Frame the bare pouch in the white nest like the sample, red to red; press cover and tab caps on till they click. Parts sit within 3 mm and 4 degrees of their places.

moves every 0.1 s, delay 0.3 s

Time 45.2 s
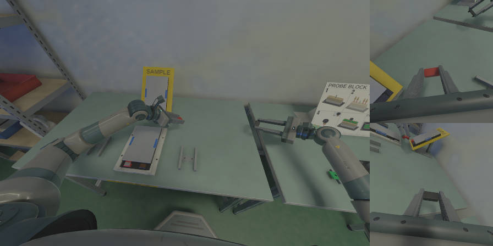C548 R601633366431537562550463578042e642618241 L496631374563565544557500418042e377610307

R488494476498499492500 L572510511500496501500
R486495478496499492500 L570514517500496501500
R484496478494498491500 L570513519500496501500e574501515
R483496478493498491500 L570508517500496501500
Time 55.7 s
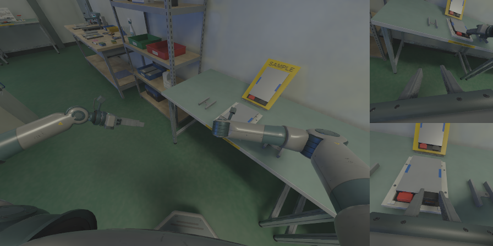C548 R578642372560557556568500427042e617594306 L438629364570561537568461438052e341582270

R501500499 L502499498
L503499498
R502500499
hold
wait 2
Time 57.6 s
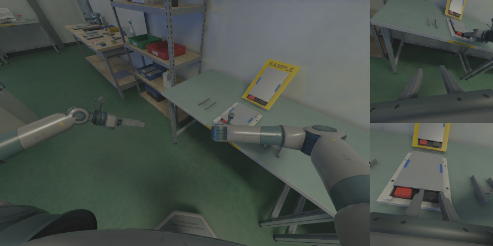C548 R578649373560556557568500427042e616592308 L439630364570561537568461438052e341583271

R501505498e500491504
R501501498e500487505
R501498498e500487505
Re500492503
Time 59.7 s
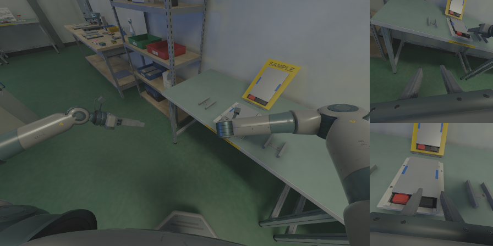C548 R583639370559557557569501427052e619572312 L439630364570561537567461438052e341582270

R545475479e538478463
R534481484
R523486489
R513492494
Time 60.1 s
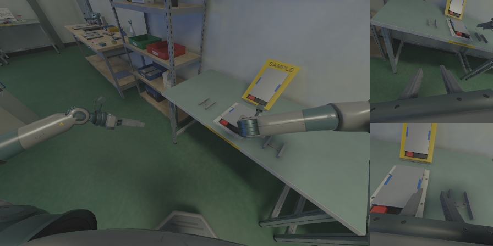C548 R601629362559557557569501427052e633556303 L438630364570561537568461438052e341583271

R507496496
R503498498
hold
hold
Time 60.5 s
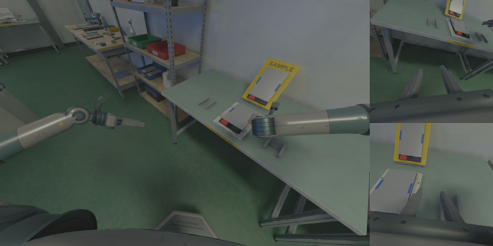C548 R609624358559558556569501427052e641551293 L438629364570561537568461438052e341582271

hold
hold
hold
hold
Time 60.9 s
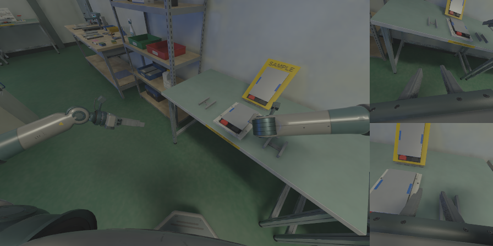C548 R609624358559558556568500427052e642551293 L438629364570561537568461438052e341582271

hold
hold
hold
hold
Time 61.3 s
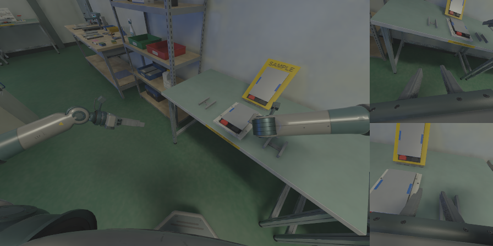C548 R609624358560557556568500427052e642551293 L438629364570561537568461438052e341582271

done
